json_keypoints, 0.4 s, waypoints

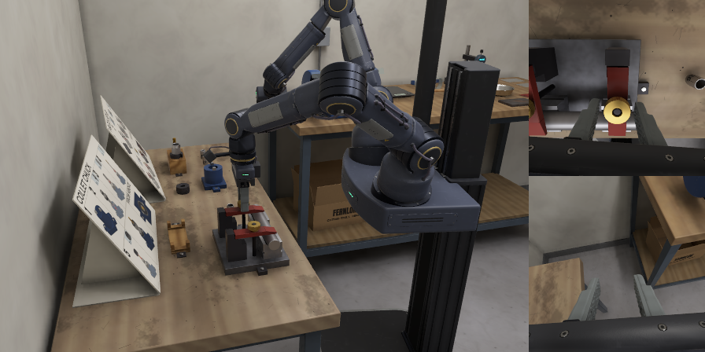R 388 -486 1048, 6 -73 -69, -100 -8 0, 42. L 500 167 963, 0 0 -100, 12 -99 0, 43. Base. Camera 510 1313 1542, -5 -91 -40, -100 6 0
{"right": {"points": [381.1, -398.7, 1130.4, 419.3, -483.2, 1048.2, 357.6, -488.3, 1048.0]}, "left": {"points": [499.4, 167.3, 1082.6, 503.5, 135.9, 962.7, 496.2, 198.4, 962.6]}, "base": [0.0, 0.0, 0.000]}

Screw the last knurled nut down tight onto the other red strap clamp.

{"right": {"points": [380.9, -398.9, 1130.3, 419.2, -483.4, 1048.1, 357.4, -488.5, 1048.0]}, "left": {"points": [499.9, 166.5, 1082.5, 525.8, 148.5, 962.5, 474.3, 184.6, 962.4]}}
